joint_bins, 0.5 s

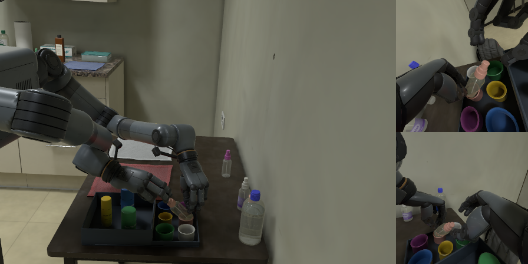R joints 89 31 -102 112 -164 92 -20, 533 29 879, 60 33 -72, 75 -55 37, 46, tips 17 15 123, 26 78 125, 6 78 124, -13 40 67. L joints 29 33 -31 97 53 -61 -9, 612 91 816, 1 -10 -99, -67 74 -8, 1, tips 17 -39 122, 25 -59 124, 6 -55 124, -13 -41 61. Torso joints 620. Base. Camera 771 -869 1420, -14 93 -35, 98 18 6

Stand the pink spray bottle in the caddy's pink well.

131 111 125 109 139 133 134 123 128 128 128 128 128 128 128 128 128 128 128 128 128 128 128 127 128 129 127 0 128 128 128 128 128 128 128 129 128 128 128 128 129 128 128 128
